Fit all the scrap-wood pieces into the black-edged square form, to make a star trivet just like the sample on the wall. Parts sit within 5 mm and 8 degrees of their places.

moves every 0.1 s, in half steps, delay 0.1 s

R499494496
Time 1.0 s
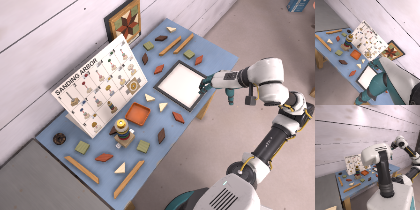C561 R563682359500600500409500542096t515488623i521606624m504606625r487607622l472604602e641691349

Rt507504501i500503499m500501500
Rt537527501i501509496m500509499r500504499
Rt557557487i503525486m500522495r499513495l497504497
Rt548581466i505530479m500538483r497528485l494509493
Rt508585454i504527478m500534480r496530480l490516486
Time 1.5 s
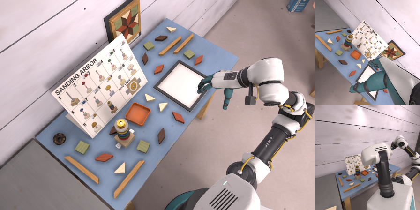C561 R563682359500600500409500542080t566528618i523622616m504624622r487616618l470606602e641691349

Rt485558465m501520484r496520485l491516485
Rt480528484i501505495m501508492r498509492l495507493
Rt489508496i501502497m500501499l498502497
Rt494497506i502493506m500476517r501488510l499498501
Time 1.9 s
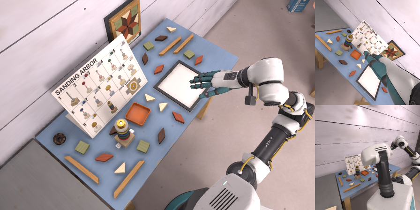C561 R563682359500600500409500542031t561600576i526640601m505652603r483643600l462619590e641691349

Rt491489513i502482514m500418518r503439521l502474513
Rt484483516i502477515m501394477r506402492l511434504
Rt477482511i502484509m501424440r506416448l516424470
Rt483491504m501473447r503461440l511453450
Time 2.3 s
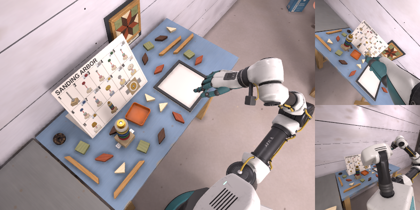C561 R563682359500600500409500542000t546587592i528615620m505550603r489556608l470565603e641691349

Rt492495501i501498500r501495466l507487465
Rt499497502i500499500m500501495
Rt500497501i500502499l501500498
R501490496t500498500i500503498m500500499l501500498e494504508
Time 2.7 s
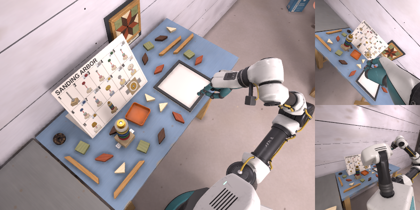C561 R563682359500600500409500542000t533579595i529606624m506540565r490537559l478536558e641691349

R503482495i500504497e496496508
R503472495i500503498l500500498e497488509
R503462495501500502500i501503498e495478512
R500452494i501503497l500501499e504462505
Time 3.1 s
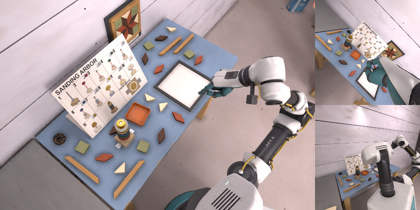C561 R563679359500600500409500542000t533578595i528606624m506540564r490537559l478536556e641688349

R500444494e514440491
R500436494i500498499l500501499e526416471
R500440494i500502499e520426479
R499444496e509444495
